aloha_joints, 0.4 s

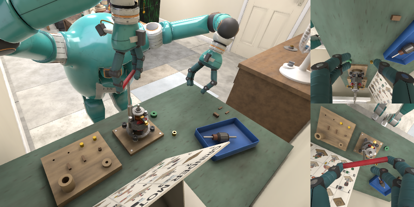R joints 146 56 -71 87 117 -110 -55, 483 -90 266, 2 0 -100, -57 82 -1, 73, tips 0 -48 145, 12 58 146, -12 25 144. L joints 111 96 -59 114 -58 79 54, 467 222 131, 5 -42 -91, 99 12 0, 49, tips 0 34 146, 12 -33 147, -12 -33 147. Torso joints 316. Base. Camera 854 -263 526, -62 45 -65, 54 84 7
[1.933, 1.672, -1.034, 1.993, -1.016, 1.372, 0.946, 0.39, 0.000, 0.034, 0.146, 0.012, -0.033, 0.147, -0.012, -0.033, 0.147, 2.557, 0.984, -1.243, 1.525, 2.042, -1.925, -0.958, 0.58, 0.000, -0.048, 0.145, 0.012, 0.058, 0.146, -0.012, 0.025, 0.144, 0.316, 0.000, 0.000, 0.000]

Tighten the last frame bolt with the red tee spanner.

[1.933, 1.672, -1.034, 1.993, -1.016, 1.372, 0.946, 0.40, 0.000, 0.034, 0.146, 0.012, -0.033, 0.147, -0.012, -0.033, 0.147, 2.537, 0.991, -1.243, 1.553, 2.034, -1.906, -0.947, 0.46, 0.000, -0.027, 0.143, 0.012, 0.022, 0.144, -0.012, 0.026, 0.144, 0.316, 0.000, 0.000, 0.000]
